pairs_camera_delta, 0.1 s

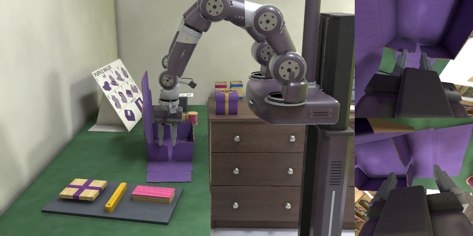R -20 -5 1643, 2 100 8, 1 -8 100, 93. L -35 82 1382, -4 95 30, 100 5 -2, 34. Base. Camera 561, -2 -96 -29

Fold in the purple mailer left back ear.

R: position x=-1 y=-2 z=+9 rotation rx=+0.0 ry=+0.0 rz=-0.1 | L: position x=-1 y=+11 z=+3 rotation rx=-0.2 ry=+0.2 rz=-0.8 grip=+2 | base forward=+0 left=+0 turn_left=+0.0
